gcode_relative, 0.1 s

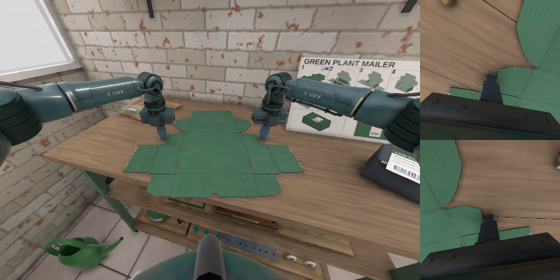R 568 -214 12, 0 0 -100, 0 -100 0, 0. L 571 188 12, 1 1 -100, -1 -100 -1, 0. Base. Head 0 38. Camera 115 0 351, 79 0 -62, 0 -100 0

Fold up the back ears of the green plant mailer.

T2 G91 G1 X0.4 Y-0.2 Z0.0
